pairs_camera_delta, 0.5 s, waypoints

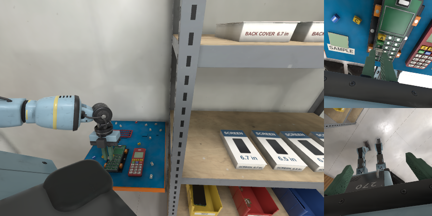R 224 181 67, 0 86 52, 78 33 -54, 110. L -237 216 578, 0 94 33, 100 2 -4, 13. Base. Head 39 32. Camera 546, 0 -85 -52

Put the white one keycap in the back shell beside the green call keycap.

R: position x=+0 y=+0 z=+0 | L: position x=+0 y=+10 z=+6 grip=-3 | base forward=+0 left=+0 turn_left=+0.0
